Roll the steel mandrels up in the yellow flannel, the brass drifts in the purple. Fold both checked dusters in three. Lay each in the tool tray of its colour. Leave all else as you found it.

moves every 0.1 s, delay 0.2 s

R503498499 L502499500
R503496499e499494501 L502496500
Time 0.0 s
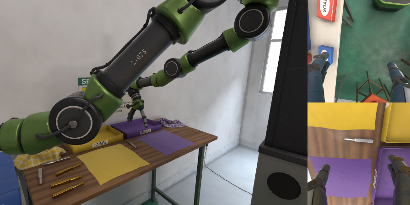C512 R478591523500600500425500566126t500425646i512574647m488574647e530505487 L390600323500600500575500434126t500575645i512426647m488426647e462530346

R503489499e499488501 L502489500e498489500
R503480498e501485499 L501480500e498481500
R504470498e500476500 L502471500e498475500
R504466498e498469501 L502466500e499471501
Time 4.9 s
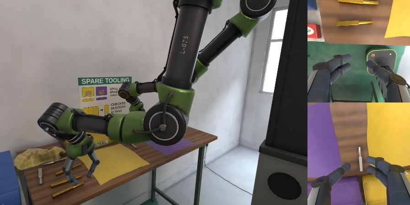C512 R477593508499600500423499436034t500474646i512525647m488525647e540512463 L441600393499600500578501563033t500526645i512475646m488475646e511535359

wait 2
L501499500
R503498500
L502498500
R503498499
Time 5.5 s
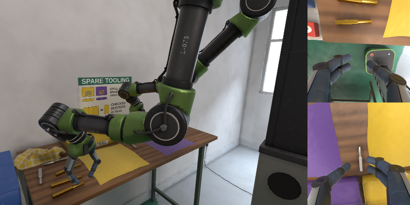C512 R477593508499600500423500436034t500474646i512525647m488525647e540512463 L442599393500600500577500564033t500526645i512475646m488475646e511535359

hold
hold
hold
hold
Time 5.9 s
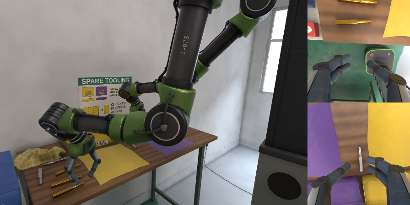C512 R478593508499600500423500436034t500474646i512525647m488525647e541513463 L442599393500600500577500564033t500526645i512475646m488475646e512535359

R502499500
R503499500 B501501500
R504499499 B502501499
R504499498500499500500 B503501499
R505500497 B504502499
R506500497 B506503499
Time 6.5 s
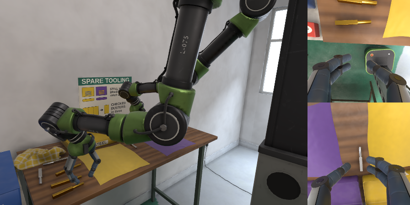C512 R478593508499600500423500436034t500474646i512525647m488525647e541513463 L441599394500600500577500563033t500526645i512475646m488475646e511535359

R507500496 B506503498
R508499496 B507503498
R509499495 B508503498
R511499494 B509504498
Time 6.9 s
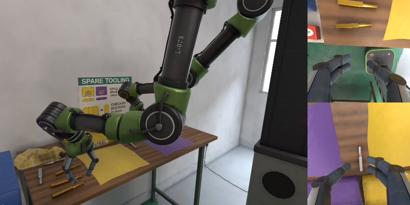C512 R477593508499600500423500436034t500474646i512525647m488525647e541515462 L439599395500600500578500563033t500526645i512475646m488475646e508535360

R511499494500499500500 B509504497
R512500494 B510505497
R513500493 B511505497
R513500493500499500500 B511505497
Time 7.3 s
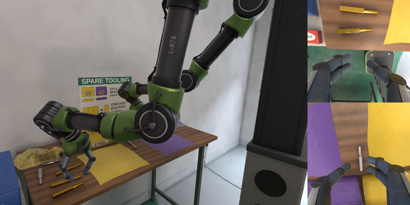C512 R477593509499600500423500436034t500474646i512525647m488525647e541519462 L435599397500600500578500563033t500526645i512475646m488475646e504535362

R514499492 B512505496
R515499492500499500500 B513506496
R516499492 B514507496
R516500491500499500500 B514507496
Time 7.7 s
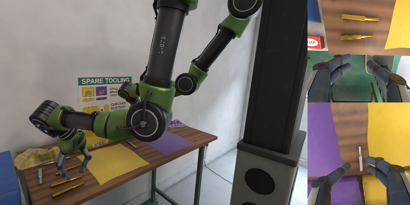C512 R477593509499600500423500436034t500474646i512525647m488525647e541522462 L430599400500600500579500562033t500526645i512475646m488475646e498535364

R516499491 B514507496
R517500490500499500500 B515507496
R517499490500499500500 B515507496
R518500490 B516507496
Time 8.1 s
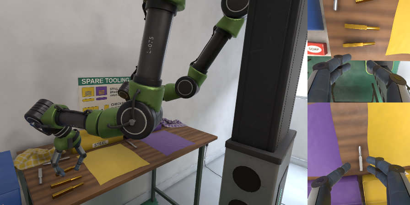C512 R477593509499600500423500436034t500474646i512525647m488525647e541525461 L423599404500600500579500561033t500526645i512475646m488475646e492535367

R518500490500499500500 B516507496
R519499490500499500500 B516507495
R519500490500498500500 B516507495
R519499489 B516507495
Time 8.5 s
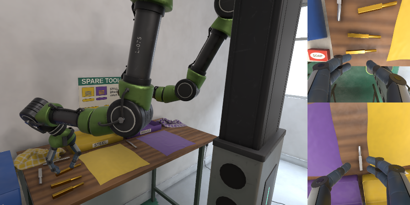C512 R477593509499600500423500437034t500474646i512525647m488525647e541528460 L416599409500600500580500560033t500526645i512475646m488475646e485535370

R519500489 B516508496
R519500489500499500500 B516508496
R518499489 B517508495
R518499489499499500500 B517507495
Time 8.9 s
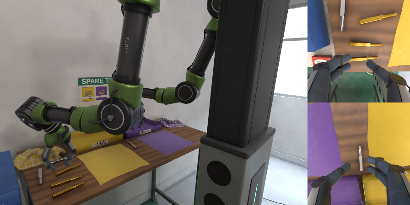C512 R477593509499600500423500436034t500474646i512525647m488525647e542531460 L410599412500600500581500559033t500526645i512475646m488475646e477535373

R518500490499499500500 B516507495
R518500490500498500500 B516507496
R519500490 B516507496
R518499490 B515507496
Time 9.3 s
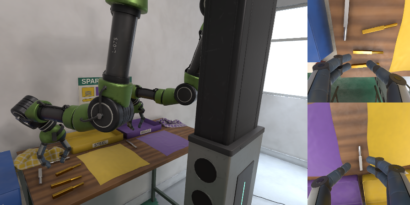C512 R477593509499600500423499436034t500474646i512525647m488525647e541533459 L403599417500600500582500558033t500526645i512475646m488475646e470535377

R517500490500499500500 B514507496
R517499490 B514507496
R516500490 B514507496
R515499492500499500500 B514506496
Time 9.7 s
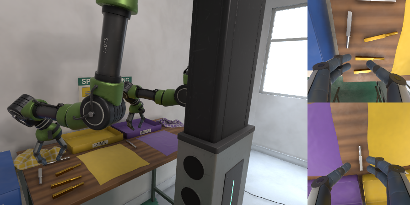C512 R477593509499600500423500436034t500474646i512525647m488525647e541534459 L397599421500600500582500557033t500526645i512475646m488475646e464535380

R515500492 B513506496
R515500493 B512505496
R515500492500499500500 B512505497
R513499492 B511505497
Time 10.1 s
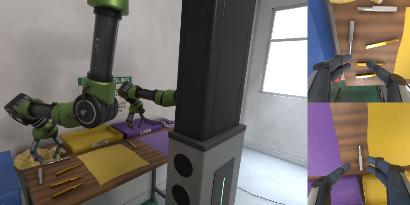C512 R477593509499600500423500436034t500474646i512525647m488525647e541535458 L392599425500600500583500556033t500526645i512475646m488475646e458535383

R512499493 B510505497
R511499494500499500500 B509504497
R511500494 B509504498
R510500495 B508504498
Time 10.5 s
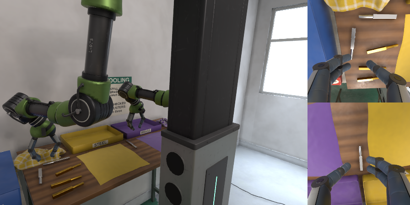C512 R477593509499600500423500436034t500474646i512525647m488525647e541535458 L388599427500600500583500555033t500526645i512475646m488475646e453535386

R508500495 B507503498
R507499495 B506503498
R507499496 B505502499
R506499497500499500500 B504502499
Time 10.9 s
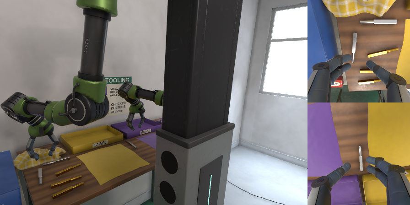C512 R477593509499600500423500436034t500474646i512525647m488525647e541535458 L385599430500600500584500555033t500526645i512475646m488475646e450535387

R505500497
R504500498 B502501499
hold
hold
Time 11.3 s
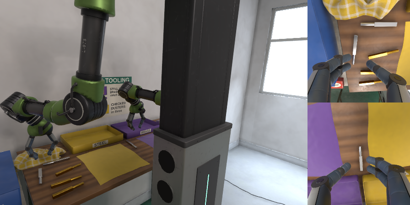C512 R478593508499600500423500436034t500474646i512525647m488525647e541535458 L384599430500600500584500554033t500526645i512475646m488475646e449535388

hold
R497505503 L500504499
R492512507 L499510498
R486522513500501500500 L497518498
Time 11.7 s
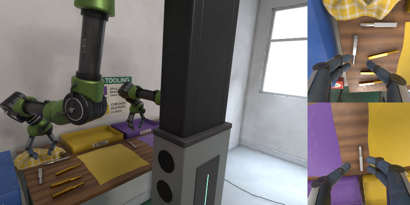C512 R477593509499600500423500436034t500474646i512525647m488525647e541535458 L384599431500600500584500554033t500526645i512475646m488475646e449535388

R482531516 L495525497
R483538516 L494529497
R485540514 L494530497500501500500
R489539511500500500500 L495528497
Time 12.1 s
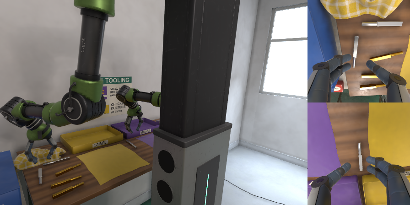C512 R472604514500600500423500437034t500474646i512525647m488525647e534535461 L382608430500600500584500554033t500526645i512475646m488475646e446534389

R492535508 L496524497
R496528504 L497518497
R498521502 L498513498
R500512501
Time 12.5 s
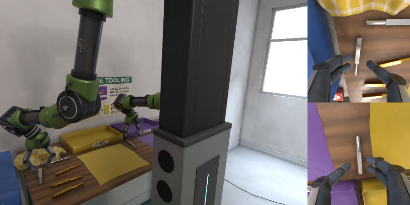C512 R469614517500600500423500437034t500474646i512525647m488525647e528534465 L380615429500600500584500554033t500526645i512475646m488475646e443534390

hold
hold
R501500500
hold
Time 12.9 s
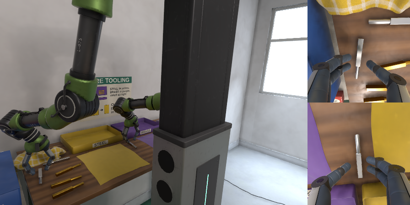C512 R469617517500600500423500437034t500474646i512525647m488525647e527534466 L380617429500600500584500554033t500526645i512475646m488475646e442533390

hold
hold
hold
R500500500
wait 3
R501502500 L501502500
R501504500 L501504500
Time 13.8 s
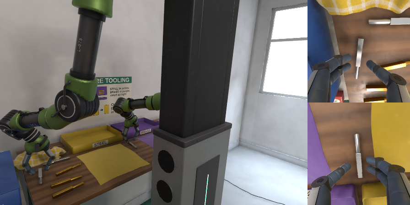C512 R469617517500600500423500437034t500474646i512525647m488525647e527534466 L380617429500600500584500554033t500526645i512475646m488475646e442533390

R500507500 L501507500
R500509500 L501509499
R500510500 L500509499
R500509500 L500509499
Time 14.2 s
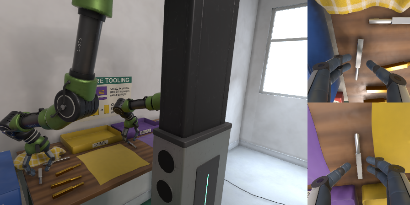C512 R468619517500600500423500437034t500474646i512525647m488525647e526533466 L380619429500600500584500554033t500526645i512475646m488475646e441533391

R500507501 L501507500
R500505500 L502505500
hold
hold
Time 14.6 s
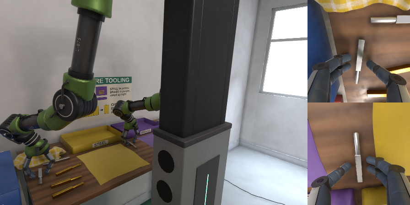C512 R468622517500600500423500437034t500474646i512525647m488525647e524533467 L380622429500600500584500554033t500526645i512475646m488475646e440533391

R501500500
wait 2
R501500500 L501501499
R501501500 L501502499
hold
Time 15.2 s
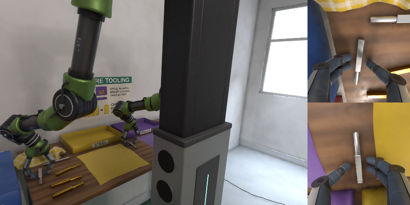C512 R468622517500600500423500437034t500474646i512525647m488525647e524533467 L380622429500600500584500554033t500526645i512475646m488475646e440533391

hold
hold
Rt500505500i500495500m500495500 L501500500t500496500i500504500m500504500
R501500500i500494500m500494500 Li500505500m500505500
Rt500505500m500494500 Lt500495500
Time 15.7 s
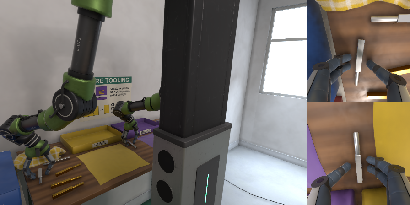C512 R468622517500600500423500437033t500474646i512525647m488525647e524533467 L380622429500600500584500554033t500526645i512476646m488476646e440533391

R501499499t500505500i500494500m500494500 Lt500495500i500505500m500505500
Rt500505500i500494500m500494500 Lt500495500i500505500m500505500
Rt500505500i500494500m500494500 Lt500495500i500505500m500505500
Rt500505500i500494500m500494500 Lt500495500i500505500m500505500
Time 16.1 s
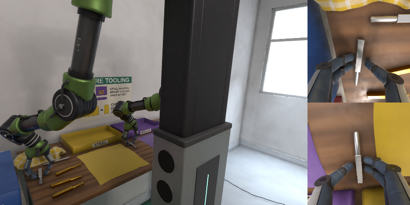C512 R468622517500600500423500437019t500481646i512517647m488517647e524533467 L380622429500600500584500554021t500520645i512482646m488482647e440533391

Rt500505500i500494500m500494500 Lt500495500i500505500m500505500
R501500500t500505500i500494500m500494500 Lt500495500i500505500m500505500
Rt500505498i500495498m500495498 Lt500495500i500505500m500505500
Rt500515493i500489495m500489495 Lt500495498i500503498m500504498
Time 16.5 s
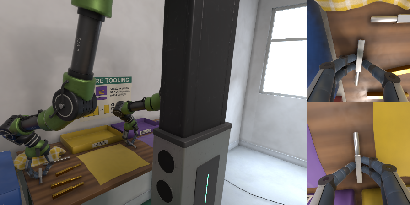C512 R468622517500600500423500437010t500485646i512513648m488512648e524533467 L380622429500600500584500554011t500515646i512487647m488487647e440533391

Rt500523488i500482491m500482491 L501500500t500486493i500510495m500510495
Rt500524486i500481490m500481490 Lt500478488i500517492m500517492
Rt500524487i500480490m500480490 Lt500477487i500519491m500519491
Lt500478488
Rt500523488i500479490m500479490 Lt500479489
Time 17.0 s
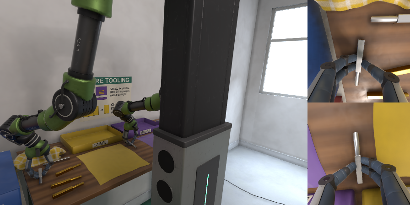C512 R468622517500600500423500437007t500487644i512512647m488511647e524533467 L380622429500600500584500554008t500513644i512488646m488488646e440533391

R501494500 L501495499
R501486500 L501487499
R501480499500501500500 L501481499
R501478498 L502478500
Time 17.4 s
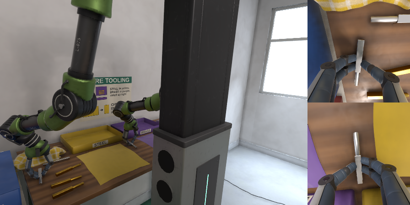C512 R468622517500600500423500437007t500487644i512512647m488511647e525533467 L380622429500600500584500554007t500512644i512488646m488488646e440533391

R500481497500503500500 L504480500500502500500
R498485495500506500500 L504484501500505500500
R496489492500510500500 L506488502500508500500
R494491489500513500500 L507491503500510500500
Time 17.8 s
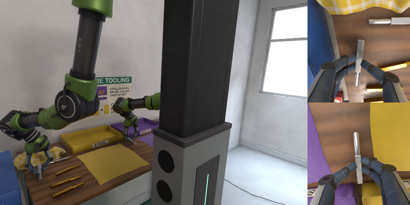C512 R468615517500600500421500439007t500487644i512512647m488511647e526534466 L380615429500600500585500552007t500512644i512488646m488488646e443534390

R493493487500516500500 L508493503500513500500
R492494485500519500500 L509493504500515500500
R491494483500521501500 L511494504500518500500
R490495481501522502500 L512494505501519502500
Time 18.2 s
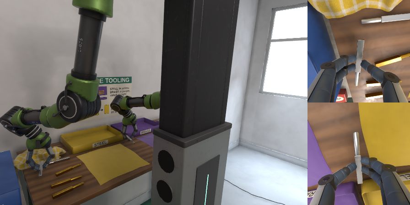C512 R466613514500600500413500450007t500487644i512512647m488511647e524533466 L382613430500600500590500543007t500512644i512488646m488488646e443534390

R490496480501523504500 L513495505502520504500
R490497479501524506500 L513496505503521505500
R490497479501524507500 L514497505502521505500
R491497479501523507500 L514497505502521505500
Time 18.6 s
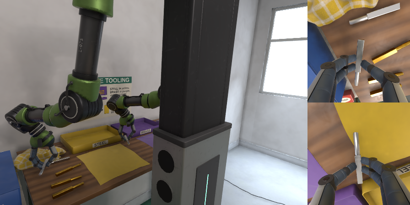C512 R462612508498600502404498472007t500487644i512512647m488511647e522533466 L385612431497600502597502523007t500512644i512488646m488488646e446534390

R491498481500522506500 L514497505502521505500
R491498481500520506500 L513498504501520505500
R491499481499519505500 L513498504501519504500t500480490i500520490m500520490
R491499480498519504500t500522489 L512499505501517504500
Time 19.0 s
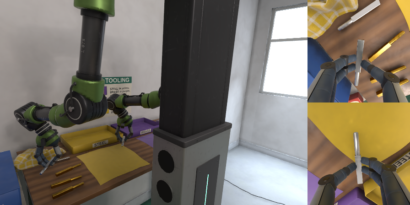C512 R458611502491599505400491498007t500487644i512512647m488511647e523533465 L389611433493600505600507500007t500512644i512488646m488488646e450535389

R491500480497520504500 L511499505501516503500
R491500479496521504500 L511499504500516503500
R491501478496523503500 L511499505500516503500
R490501476496523502500 L511499505500516503500
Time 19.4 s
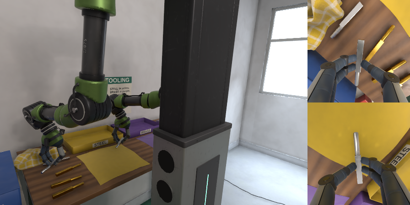C512 R455611496488599506403487519007t500487644i512512647m488511647e523533465 L393611435490599508597512481007t500512644i512488646m488488646e453535388

R490501476495524501500 L511499505500516503500
R490502477495523500500 L512499504500516503500
R490502478495523499500 L512500504500516503500
R491503479495521497500 L512500504500516503500
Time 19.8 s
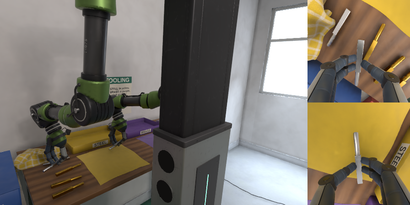C512 R451612488487599505411486544007t500487644i512512647m488511647e521533465 L396611436488599510592515464007t500512644i512488646m488488646e455535387

R492503480495520496500 L511500505499516503500
R493504482496518495500 L511500505499516503500
R493505485497515494500 L511500505499516502500
R494506488497512493500 L512501506499516502500
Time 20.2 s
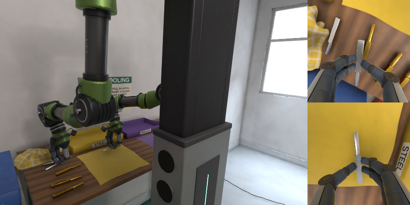C512 R448613482491600503424492564007t500487644i512512647m488511647e518532465 L399611438487598512584517448007t500512644i512488646m488488646e457535386

R496508491497508493500 L511501505499515501500
R498510494498505495500 L510501505498514501500
R500512497 L508500504498512500500
R501514499 L507500503498509500500
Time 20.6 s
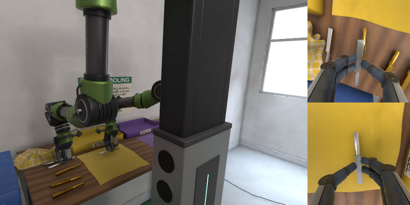C512 R446616478500600500433500574007t500487644i512512647m488511647e512530467 L403612440487598513572518433007t500512644i512488646m488488646e458535385

R502512500 L505499502499506500500
hold
R501503500 L502499500
hold
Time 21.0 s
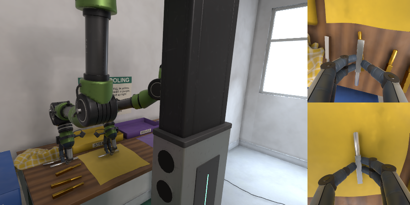C512 R446620478501600500433500574007t500487644i512512647m488511647e509529467 L404612440488599512566517427007t500512644i512488646m488488646e458535386

hold
hold
R501500499
R501501499
R501502499
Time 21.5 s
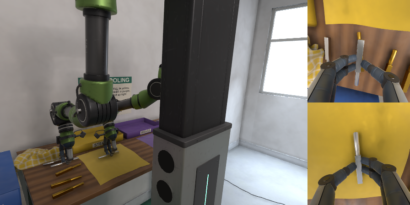C512 R446621478500600500433500574007t500487644i512512647m488511647e509529467 L405612440488599512566517427007t500512644i512488646m488488646e458535386

R502503500
R502502500t500521490i500478489m500478489
hold
Lt500481491m500520490
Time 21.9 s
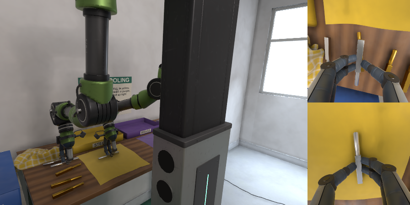C512 R446622478500600500433500574007t500487644i512512647m488511647e508528468 L405612440488599512566517427007t500512644i512488646m488488646e458535386

hold
hold
R501500500
hold
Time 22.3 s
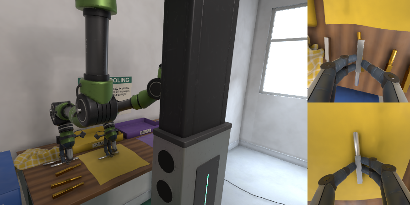C512 R446622478500600500433500574007t500487645i512512647m488511647e508528468 L405612440488599512566517427007t500513644i512488646m488488646e458535386

hold
hold
Rt500517493i500483493m500483493
Rt500506498i500494498m500494498
R501498499t500499500i500501500m500501500
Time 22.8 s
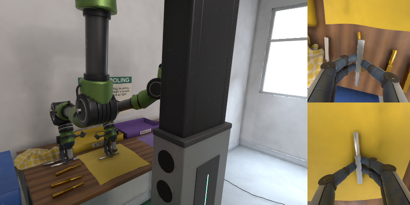C512 R446622478500600500433500574007t500487645i512512647m488511647e508528468 L405612440488599512566517427007t500513644i512488646m488488646e458535386

Rt500498500i500502500m500502500
R501498499t500497500i500503500m500503500
R501498500t500497499i500504499m500504499
R501498500t500491500i500509500m500509500
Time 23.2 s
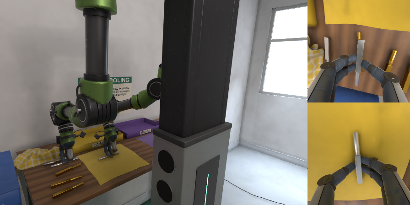C512 R446622478500600500433500574014t500483645i512515647m488514647e508528468 L405612440488599512566517427007t500513644i512488646m488488646e458535386

Rt500493500i500508500m500508500
hold
hold
hold
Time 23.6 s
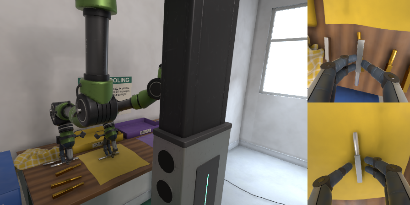C512 R446622478500600500433500574029t500476645i512523647m488522647e509528468 L405612440488599512566517427007t500513644i512488646m488488646e458535386

hold
R501496499
R501493499
R501490499
R501489500
R501489500
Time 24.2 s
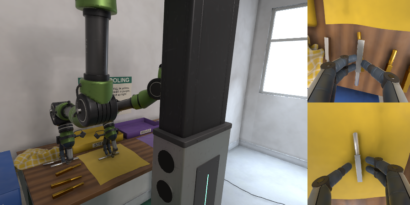C512 R446620478500600500433500574030t500476645i512523647m488523647e509529467 L405612440488599512566517427007t500513644i512488646m488488646e458535386

R501489500
hold
hold
hold
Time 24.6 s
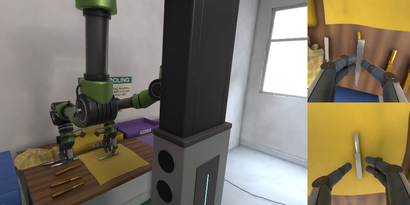C512 R446617478500600500433500574030t500476645i512523647m488523647e511529467 L405612440488599512566517427007t500513644i512488646m488488646e458535386

hold
R506498506500500501500t500496501i500504500m500505500 L507499505
R512496513501500502500t500495501i500505500 L514499512
R520494524501500503500t500496500 L525499522
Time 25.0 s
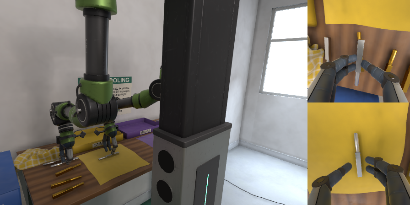C512 R446616478500600500433500574031t500475645i512524647m488524647e511530467 L405612441488599512566517427007t500513644i512488646m488488646e458535386

R526492533502500505500 L533499529500500499500
R529492539502500505500 L538499534
R530494542503500505500 L540499536500500498500
R529496542503500504500 L540499537499501497500
